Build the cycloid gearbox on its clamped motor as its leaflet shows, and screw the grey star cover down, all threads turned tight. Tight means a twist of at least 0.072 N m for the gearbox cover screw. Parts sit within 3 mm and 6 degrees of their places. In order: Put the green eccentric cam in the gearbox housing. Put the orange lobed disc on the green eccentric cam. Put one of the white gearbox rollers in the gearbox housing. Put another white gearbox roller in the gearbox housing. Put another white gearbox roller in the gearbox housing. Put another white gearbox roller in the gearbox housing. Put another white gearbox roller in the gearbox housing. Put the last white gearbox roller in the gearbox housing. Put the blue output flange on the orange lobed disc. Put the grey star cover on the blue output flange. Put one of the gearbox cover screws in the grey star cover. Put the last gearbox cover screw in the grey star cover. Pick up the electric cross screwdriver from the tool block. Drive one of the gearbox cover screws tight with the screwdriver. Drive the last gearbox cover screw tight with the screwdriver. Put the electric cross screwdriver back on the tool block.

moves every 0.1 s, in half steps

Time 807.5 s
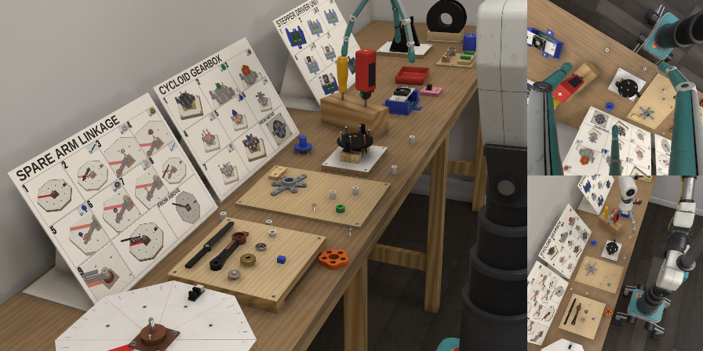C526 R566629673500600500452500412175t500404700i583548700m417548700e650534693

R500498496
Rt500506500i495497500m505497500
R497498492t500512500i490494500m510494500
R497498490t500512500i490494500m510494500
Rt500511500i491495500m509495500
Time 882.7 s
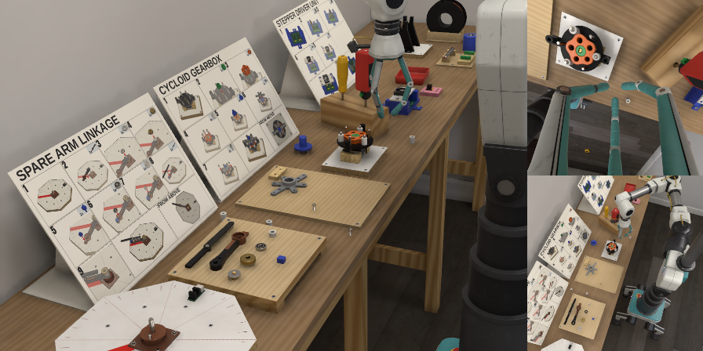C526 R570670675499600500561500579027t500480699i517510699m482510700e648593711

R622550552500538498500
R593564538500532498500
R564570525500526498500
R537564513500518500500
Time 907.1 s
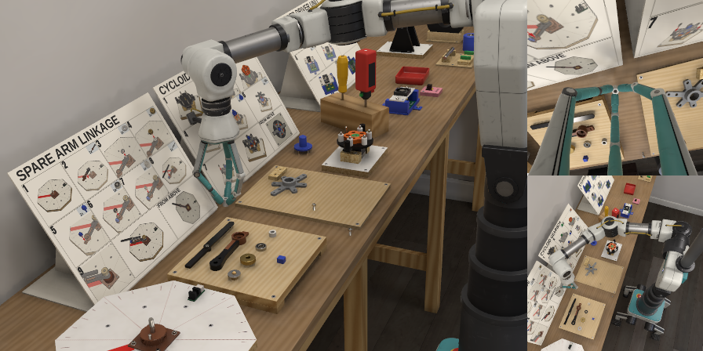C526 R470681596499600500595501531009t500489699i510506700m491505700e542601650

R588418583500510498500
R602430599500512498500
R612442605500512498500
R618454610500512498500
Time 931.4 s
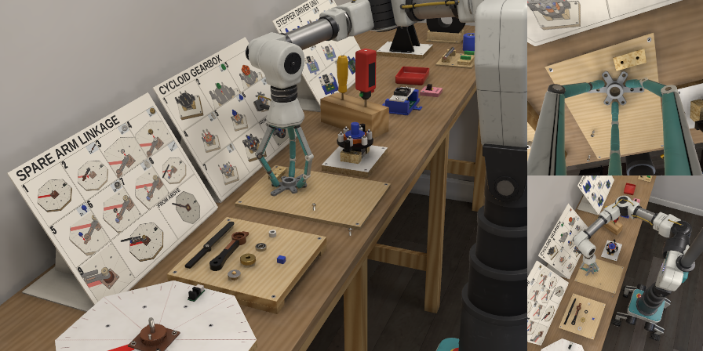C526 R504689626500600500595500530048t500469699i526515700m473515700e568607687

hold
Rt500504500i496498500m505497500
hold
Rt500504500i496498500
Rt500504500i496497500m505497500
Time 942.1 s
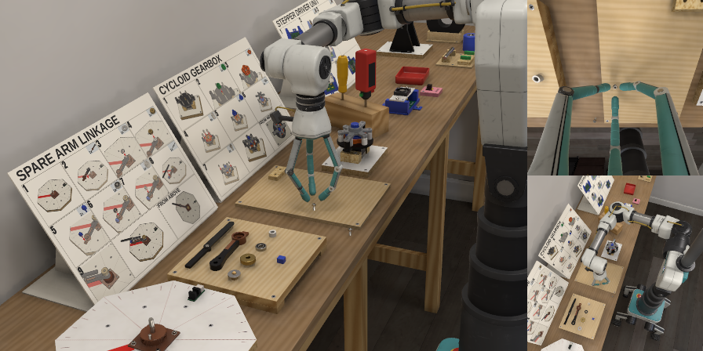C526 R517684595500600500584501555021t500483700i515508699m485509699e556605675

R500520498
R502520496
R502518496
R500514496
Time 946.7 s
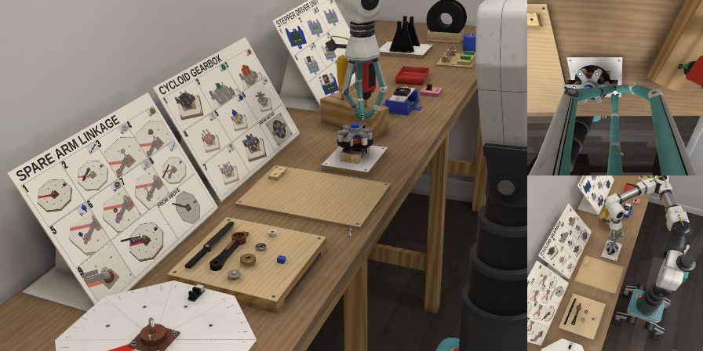C526 R553668670500600500584500555005t500492699i507504700m491505700e630594712

hold
hold
hold
R500498496
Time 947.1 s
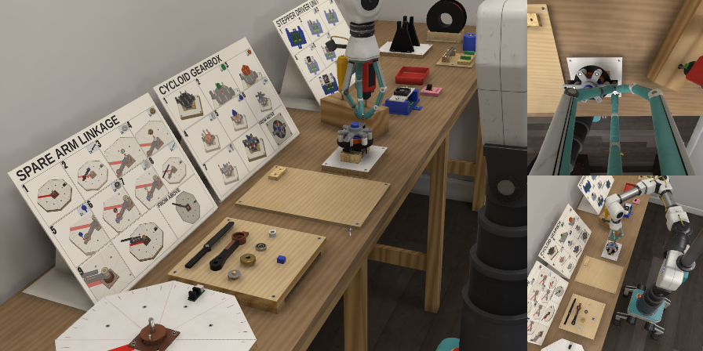C526 R553668670500600500584500555005t500492699i507504700m491505700e630594712

R500502496
R500504496
R500506498
R500506498
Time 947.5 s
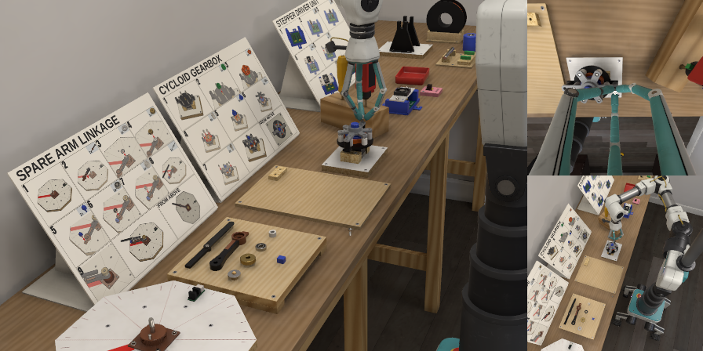C526 R552669670500600500584500555005t500492699i507504700m491505700e630594712

R500506498
R500506496
R500506496
Ri495496498m506498498
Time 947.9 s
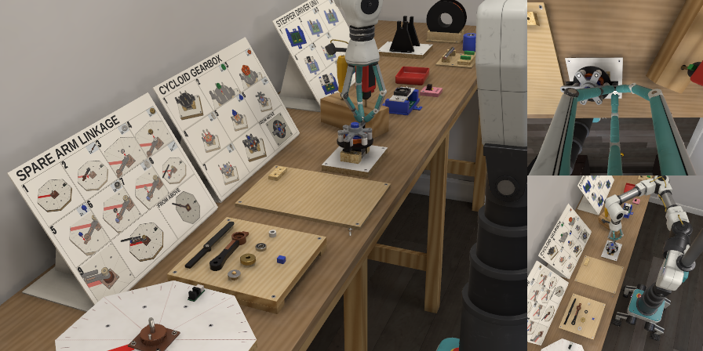C526 R552671670500600500584500555005t500492699i507504700m491505700e630595712

R500502498
hold
hold
R502498496
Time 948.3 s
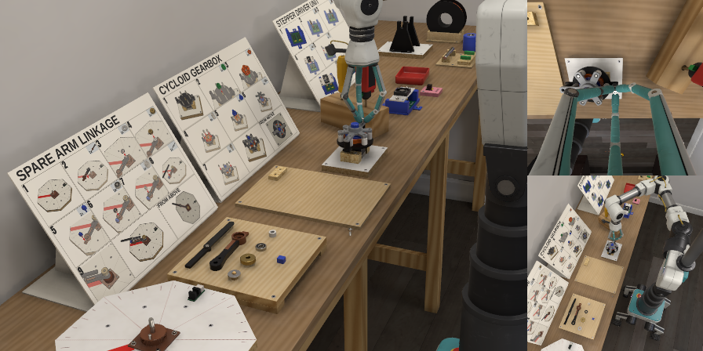C526 R552671670500600500584500555005t500492699i508504700m491506700e630595712

R502498496
Rt500503499i496498498m504497498
Rt500501500i498499500m501499500
Rt500499500i501500500m499500500
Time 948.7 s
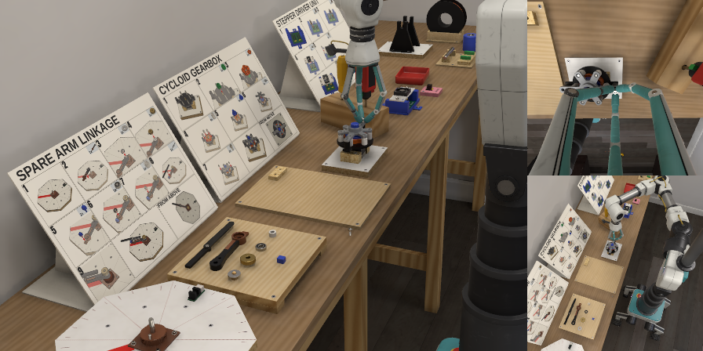C526 R552671670500600500584500555006t500491699i508504700m491506700e630595712

Ri501501500m499501500
Rt500498500i502501500m498501500
Rt500497500i502501500m498502500
Rt500494500i506503500m495503500
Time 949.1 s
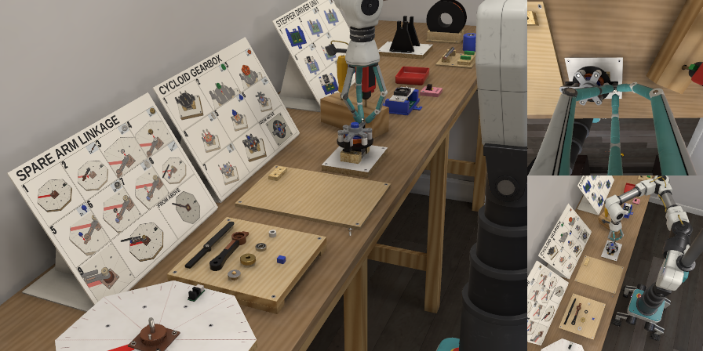C526 R552671670500600500584500555011t500488699i510505700m489507700e630595712

Rt500493500i506504500m496502500
Ri504503499
Rt500498500
hold
hold
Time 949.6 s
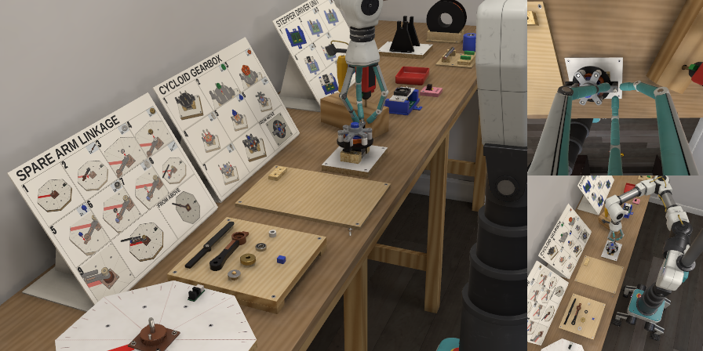C526 R552671670500600500584500555022t500482699i515508699m485509700e630595712

R500476494500498500500
R497456484
R492450451500494500500e470478500
R485456414500488500500e440484497
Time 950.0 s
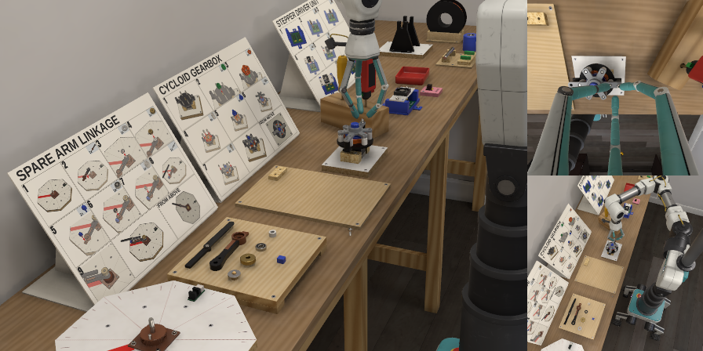C526 R552666666500600500582500557022t500482699i515508699m485509700e628593712

R478470378500484500500e404492490
R474480353500480500500e379500482
R473488341500480500500e364504473
R473494337500480500500e351506458
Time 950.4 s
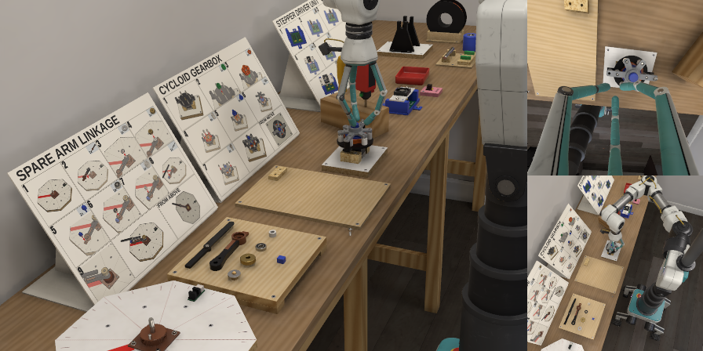C526 R547663643500600500576500565022t500482699i515508699m485509700e609592710

R473500337500480500500e348508446
R473506337500478500500e347510431
R473510337498478500500
R475514335498478500500
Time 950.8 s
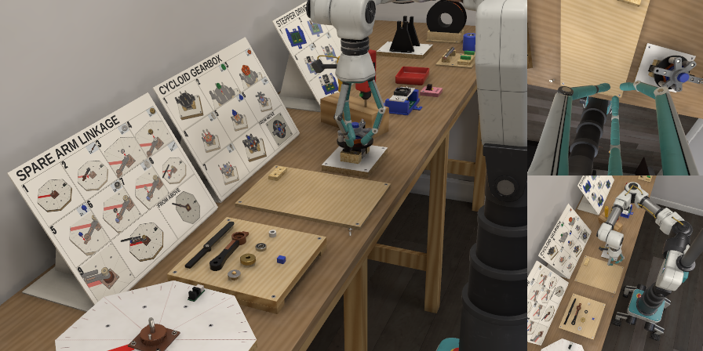C526 R542664617500600501567499574022t500482699i515508699m485509700e582593699

R475520337498480500500
R473526339500480500500
R475534341500480502500
R476542348498480502500
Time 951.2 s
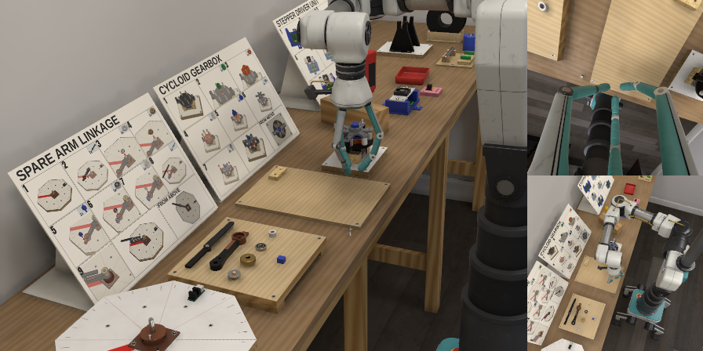C526 R538669591501600501558499581022t500482699i515508699m485509700e559597679

R479552362498480502500
R481558382498482502500
R487564413500486502500
R491562441500488502500
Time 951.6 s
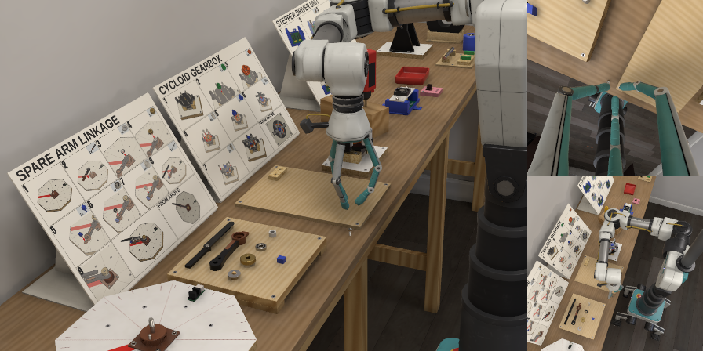C526 R534678573500600501550499586022t500482699i515508699m485509700e547603662

R497554466
R499542484
R501526492498498500500
hold
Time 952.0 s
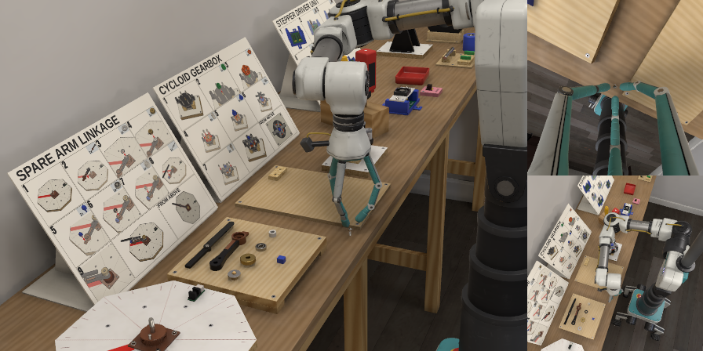C526 R534685570500600500548500588022t500482699i515508699m485509700e546607658

R500504498
hold
hold
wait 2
R502506498
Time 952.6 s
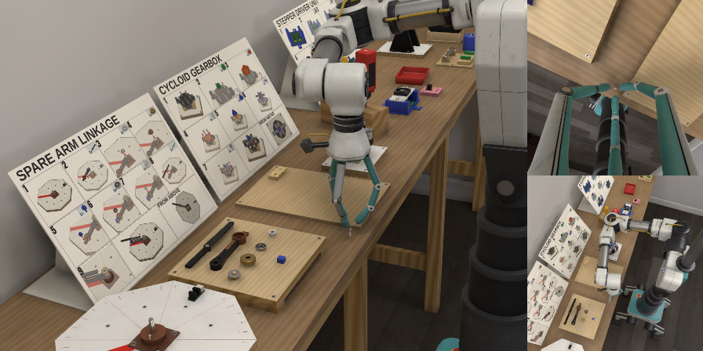C526 R534686570500600500548500588022t500482699i515508699m485509700e547608658

R502514498
R502520498
R502520498
R502518498
